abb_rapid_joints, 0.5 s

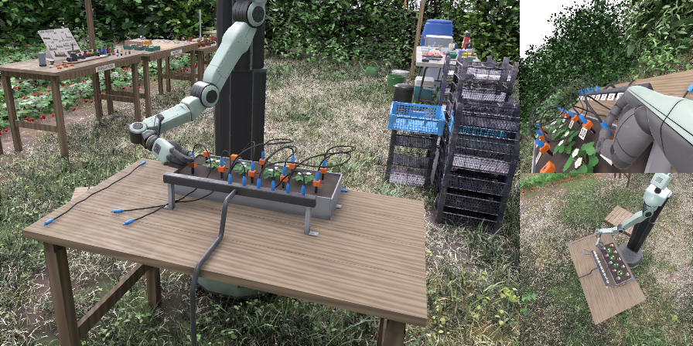R joints 60 31 46 71 -99 -31, 518 -287 896, 13 92 -38, 99 -12 3, 0, tips 25 43 129, 25 66 131, 8 54 76, -13 52 68. Torso joints 684. Base. Camera 2140 -416 1507, -90 21 -38, 22 98 3
MoveAbsJ [59.7,31.4,45.8,70.9,-98.6,-31.3], vmax, fine, tool0;
g_MoveTo 0.0;
Set_thumb [24.6,42.9,128.7];
Set_index [24.6,66.5,130.8];
Set_middle [8.1,53.9,76.1];
Set_ring [-13.4,52.1,67.8];
Set_torso [684.4];
Set_base [0.0,0.0,0.0];

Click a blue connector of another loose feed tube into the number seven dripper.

MoveAbsJ [59.7,30.9,47.6,71.0,-99.0,-29.9], vmax, fine, tool0;
Set_thumb [26.0,66.9,113.6];
Set_index [30.2,43.4,114.4];
Set_middle [8.1,54.0,76.5];
Set_ring [-13.4,51.9,68.1];
